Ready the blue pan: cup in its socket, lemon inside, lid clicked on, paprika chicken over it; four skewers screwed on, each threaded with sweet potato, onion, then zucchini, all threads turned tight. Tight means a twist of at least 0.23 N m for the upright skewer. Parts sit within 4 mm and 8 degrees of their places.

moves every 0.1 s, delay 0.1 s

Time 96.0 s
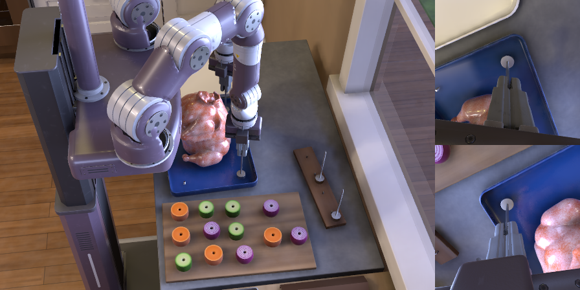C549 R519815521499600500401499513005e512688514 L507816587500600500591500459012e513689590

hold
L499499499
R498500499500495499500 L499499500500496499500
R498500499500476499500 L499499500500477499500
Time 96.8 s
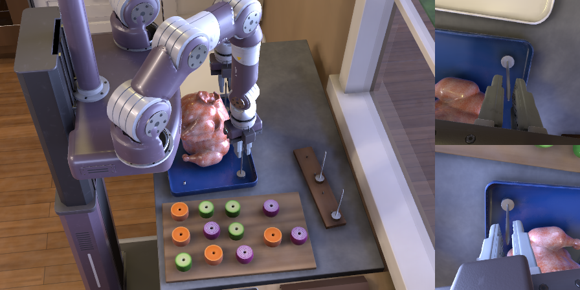C549 R518815520501600500419501441016e511688514 L507816587500600500595500530016e513689590

R499500499499446500500 L499499499500444500500
R499500499500446500500 L499499499500445499500
R499499498500444500500 L499499499500444499500
R499499498500445499500 L499499499500445500500
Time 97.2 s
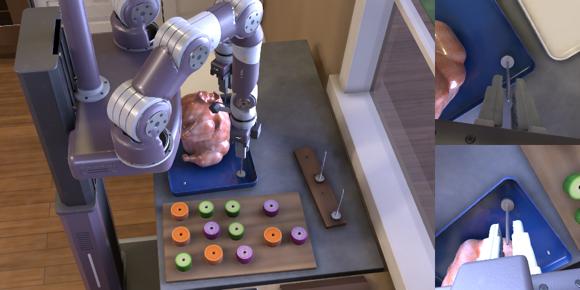C549 R519815520500600500487500401016e512688514 L507816587500600501542499591016e513689590

R499500499499445499500 L499499499499444500500
R499500499499445500500 L499499499499444499500
R499499499499445500500 L499500500500444499500
R499499499500446500500 L499499499500445500500
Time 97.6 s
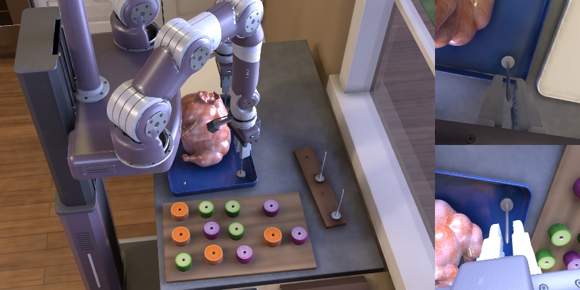C549 R519815520500600500564500423016e512688515 L507816587500600501462500593016e513689590

R498500498500445500500 L499499499499444500500
R499500498500446499500 L499499499499445499500
R499499499500445499500 L499499499500445499500
R499499499499445499500 L499499499500445500500
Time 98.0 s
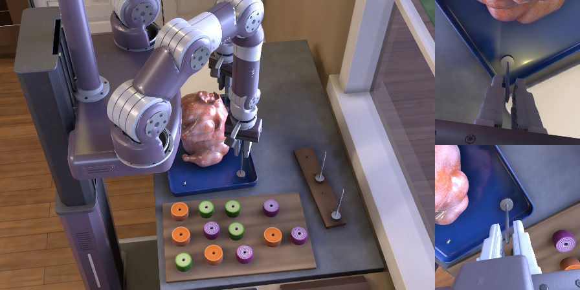C549 R519815520500600500600500496016e512688514 L507816587500600500406500535016e512689590

R499499499499446499500 L499499499500445500500e503500501
R499499499499446499500 L499499499500445500500
R499499499499445499500 L499499499500444499500
R500499499499445500500 L499499499500444499500
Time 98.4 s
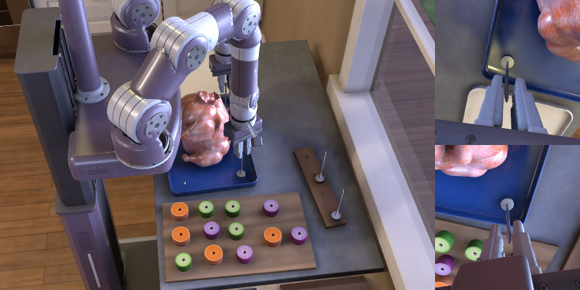C549 R518815520501600500572500570016e510689513 L507816587500600501411500455016e513689590

R500499499500445500500e505499503 L499499499500444499500
R499500499500445500500 L500499499499444499500
R499500499500448499500 L500499499499448499500
R499499499500468499500e499501500 L499499499500468500500
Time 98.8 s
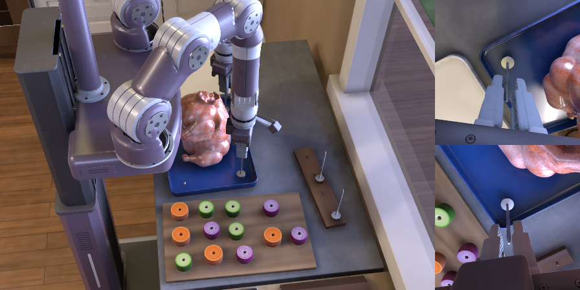C549 R519816520501600500499500600016e511689513 L507816587500600500471500404016e512689590

R499499499500489500500e513498513 L499499499500488500500
Re514498513 L499499499
Re512499512
hold
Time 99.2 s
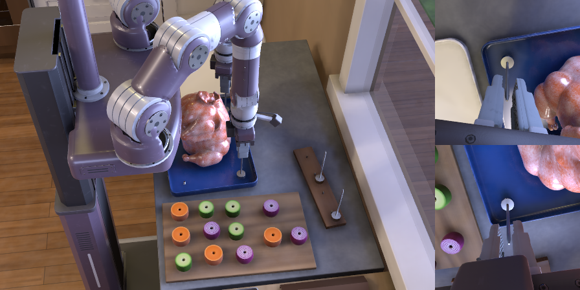C549 R519815520500600500489500599016e512688514 L507816587500600500481500402016e512689590

hold
R499499498500500500484 L499499499501500500484
hold
hold
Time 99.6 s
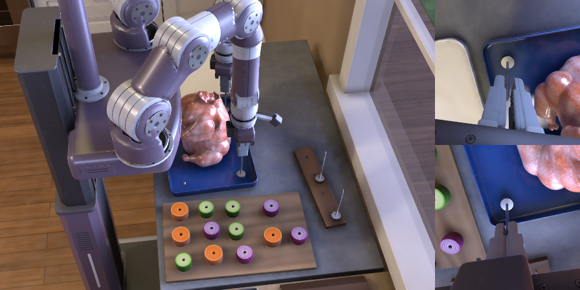C549 R519815521500600500489500599004e512688514 L507816587500600500481500402004e513689590

hold
R499499498500504500500 L500499498500504500500
R499499498500523500500 L500499498501523500500
R499499498501544500500 L499499498501544500500
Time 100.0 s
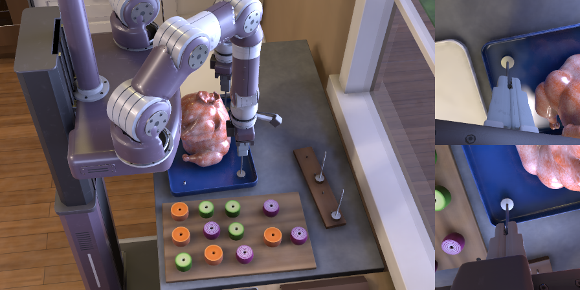C549 R519815521500600500503500600003e512688514 L507816587500600500468500405004e513689590

R499499498501553500500 L499499498501553500500
R499499499501555500500 L499499498501556501500
R499499499501556500500 L499499498501557501500
R499499499501555500500 L499499498501557500500
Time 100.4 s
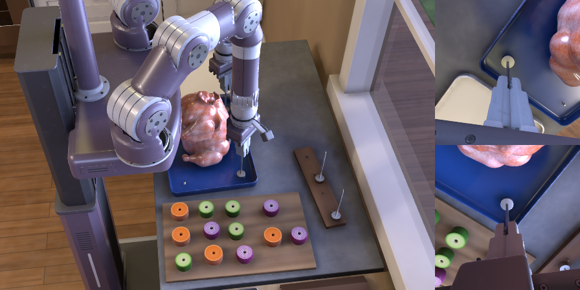C549 R519815520500600499574500567004e511688514 L507816587500600500410500457004e513689590

R499499499501555500500 L499499498500556500500
R498499499502555500500 L499499497500556500500
R499499499502555500500 L499499497500557500500
R499499499501554500500 L498499497500556500500
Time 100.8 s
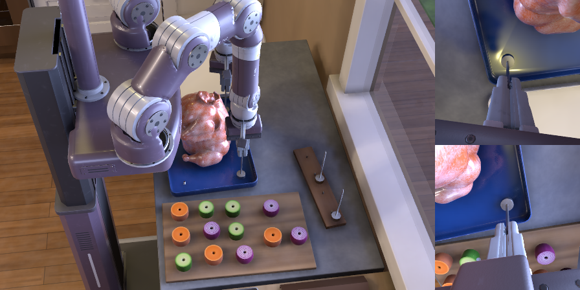C549 R519815520500600500600500491004e511688514 L508816587500600501407500537004e513689590

R499499499501555500500 L498499498500556501500
R499499499501555500500 L498499498501557501500
R499499499500555500500 L498499498501557501500
R499500499500555500500 L498499498500556501500
